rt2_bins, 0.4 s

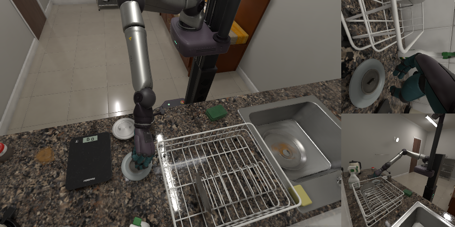R 443 608 85, 57 22 -79, -36 93 0, 24, tips 15 28 124, 24 66 125, 6 67 125, -10 41 66, -22 40 59. Camera 405 824 679, -19 -55 -82, -97 25 6

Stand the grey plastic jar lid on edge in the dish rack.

0 133 122 98 135 119 107 192 128 128 128 128 128 128 128 128 128 128 128 128 128 128 128
